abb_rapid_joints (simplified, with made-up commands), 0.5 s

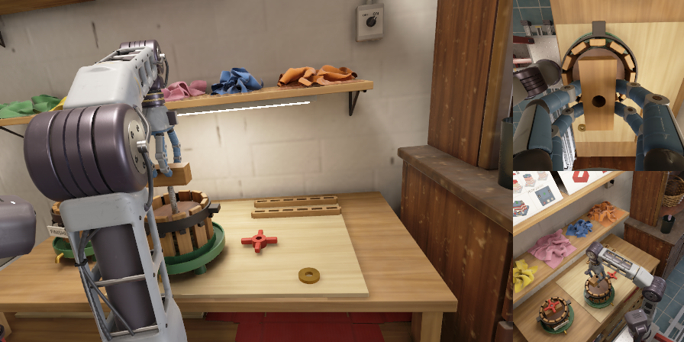R joints -14 -7 83 0 103 13, 613 82 264, 0 0 -100, 100 1 0, 37, tips 19 -26 146, 18 27 147, -18 27 146, -18 -26 146. Torso joints 14. Base. Camera -54 -240 458, 94 14 -31, 11 -99 -11
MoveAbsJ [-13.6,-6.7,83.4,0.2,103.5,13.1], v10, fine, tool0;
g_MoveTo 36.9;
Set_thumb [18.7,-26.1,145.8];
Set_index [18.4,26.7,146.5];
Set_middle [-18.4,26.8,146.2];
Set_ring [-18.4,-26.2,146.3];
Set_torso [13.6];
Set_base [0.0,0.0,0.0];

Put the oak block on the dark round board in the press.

MoveAbsJ [-13.1,-8.2,90.4,0.2,98.0,12.6], v80, fine, tool0;
g_MoveTo 22.1;
Set_thumb [18.6,5.7,130.7];
Set_index [18.4,-19.7,121.2];
Set_middle [-18.4,-18.5,120.8];
Set_ring [-18.4,18.9,121.1];
